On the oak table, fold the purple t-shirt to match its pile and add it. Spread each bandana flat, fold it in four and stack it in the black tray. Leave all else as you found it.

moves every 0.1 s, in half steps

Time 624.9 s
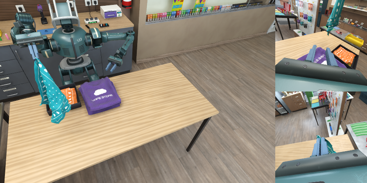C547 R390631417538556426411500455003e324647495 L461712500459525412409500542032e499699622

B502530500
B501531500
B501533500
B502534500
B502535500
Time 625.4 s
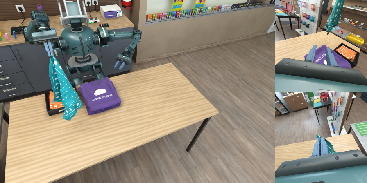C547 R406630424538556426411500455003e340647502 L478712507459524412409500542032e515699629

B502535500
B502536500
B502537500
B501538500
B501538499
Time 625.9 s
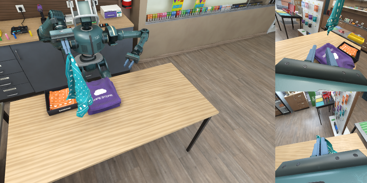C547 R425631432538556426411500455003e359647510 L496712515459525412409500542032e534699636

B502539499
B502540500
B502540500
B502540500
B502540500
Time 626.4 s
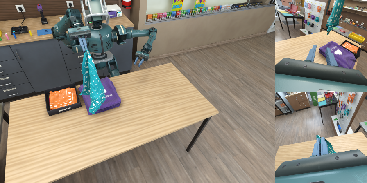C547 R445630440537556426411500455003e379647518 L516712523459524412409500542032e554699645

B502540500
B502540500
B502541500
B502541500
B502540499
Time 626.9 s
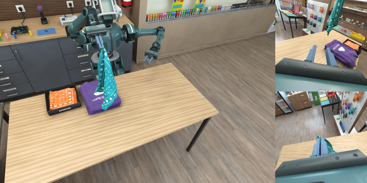C547 R465631449537556426411500455003e400647527 L537712532459524412409500542032e575699653

B502540499
B502540500
B502540500
B502539500
B502538500
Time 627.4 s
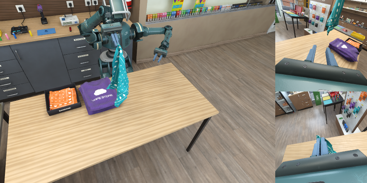C547 R485631457537556426411500455003e420647535 L557712540459524412409500542032e595699661

B502537500
B501537500
B501536500
B502536500
B502535499
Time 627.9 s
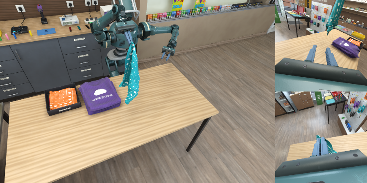C547 R504630465537556426411500455003e438647543 L576712548459524412409500542032e614699669

B502534499
B501532500
B501531500
B502530500
B502529500
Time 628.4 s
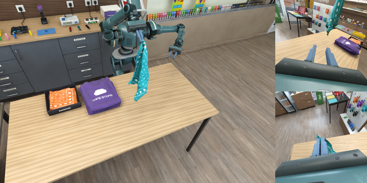C547 R520630472537556426411500455003e455647550 L592712555459524412410500543032e630699676

B501528500
B501526500
B501525500
B501524500
B501522500
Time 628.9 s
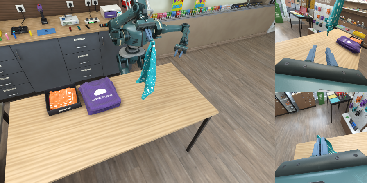C547 R533631477537556426411500455003e468647556 L605712560459524412410500543032e644699681

B501520500
B501519500
B501518500
B501516500
B501514500
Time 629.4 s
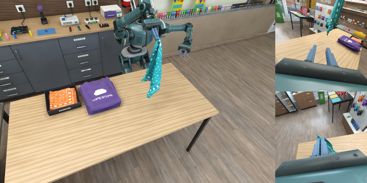C547 R543630481537556426411500455003e477647559 L615712564459524412409500543032e653699685

B501512500
B500510500
B500509500
B500507500
B500505499
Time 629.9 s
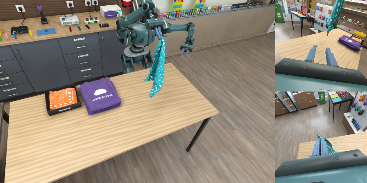C547 R548630483537556426411500455003e482647561 L620712566459524412409500543032e658699687

B500504500
hold
hold
hold
hold
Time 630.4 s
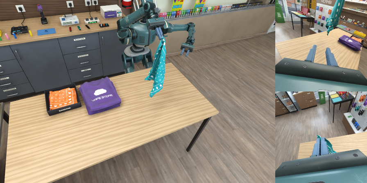C547 R549631484537556426411500455003e483647562 L620712566459524412409500543032e659699688

hold
hold
hold
hold
hold
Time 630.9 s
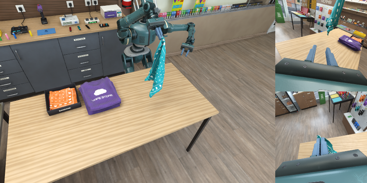C547 R549631484537556426411500455003e483647562 L621712567459524412409500543032e659699688

hold
hold
hold
hold
hold
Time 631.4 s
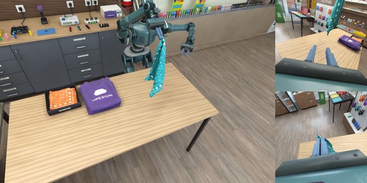C547 R549631484537556426411500455003e483647562 L621712567459524412409500543032e659699688

hold
hold
hold
R507500505500502500500 L490502498500494500500
R514502511500504500500 L480500497500490500500
R518502513500506500500 L474496498498490501500
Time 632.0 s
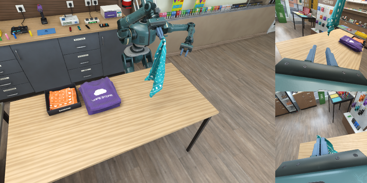C547 R550631485536556426410500456003e484647562 L618712566462525411408500539032e659699687

R517500511500506500500 L474498498498490501500
R518500513500506500500 L473500496500488500500
R521502514500506500500 L472500494500486500500
R524502517500506500500 L471496492498484501503
R525502518500508500500 L470496491496482502500
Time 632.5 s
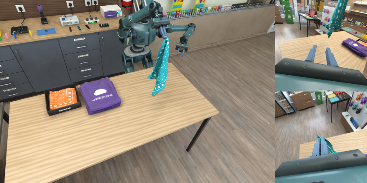C547 R556631488532556424408500461003e488646564 L611712565473524407404501528035e660700682

R528502519500508500500 L468496490496480502500e507526456
R531502520500508500500 L465496489496480502500e504530442
R531502520500510500500 L464496487498480501500
R531504520497510499500 L466496486498480501500
R532504522498510501500 L466496486498478501503
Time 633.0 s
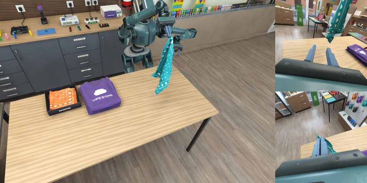C547 R564632494526556421405500469003e495644567 L601711561490522403401500510035e661707666

R532504522500508500500 L467498483498478501500
R532502522500508500500 L468498482498478501500
R532502522500510500500 L470498482498478501500
R532502522500510500500 L472498481498480501500
R529502521500508500500 L474500480497480499500
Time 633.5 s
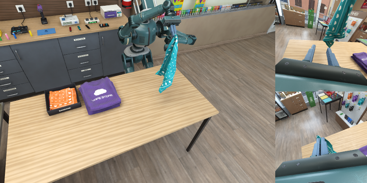C547 R573633500519556419403500477003e505644572 L592710557510520402400500490038e654713640

R528504519500508500500 L474498480499480498500
R527504518500508500500 L476498479500482500500
R527502518500508500500 L478498480498484501500
R525502518499508498500 L481498481498484501500e461498446
R522502516497506499500 L484498481500484500500
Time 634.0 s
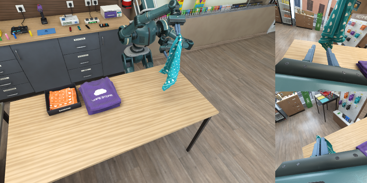C547 R580634505513556418401500484003e516645577 L586710551526518405404500473038e642715621

R518502513500506500500 L485500483499486498500
R517502511500506500500 L488500486499490498500
L495500491500494500500
R502498504
hold
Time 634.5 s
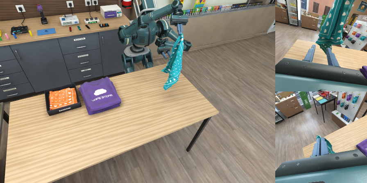C547 R584634508510556417401500488003e523647581 L583710548534518408406500465038e636715614

R500500500
hold
hold
hold
hold
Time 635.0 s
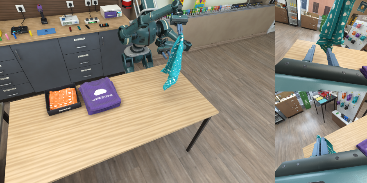C547 R583635508510556418401500488003e523647581 L583709548534518408406500466038e636715614

hold
hold
hold
hold
hold
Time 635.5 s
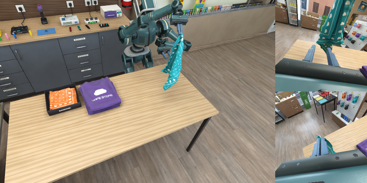C547 R584635508510556418401500488003e523647581 L583710548534518408406500466038e636715614

hold
hold
hold
hold
hold
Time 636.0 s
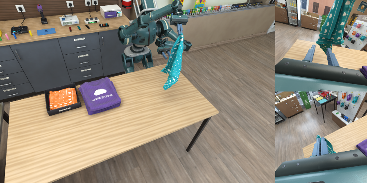C547 R584635508510556418401500488003e523647581 L584710548534518408406500466038e636715614

hold
hold
hold
hold
hold
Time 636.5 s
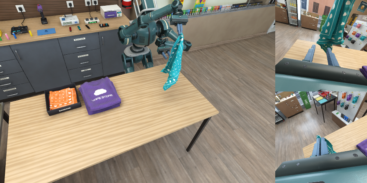C547 R584635508510556418401500488003e523647581 L583710548534518408406500466038e636715614

hold
hold
hold
hold
hold
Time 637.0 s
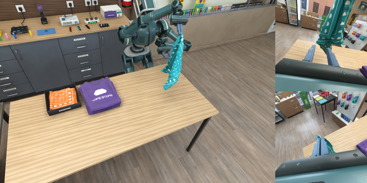C547 R584635508510556418401500488003e523647581 L583710548534518408406500466038e636715614

hold
hold
hold
hold
hold
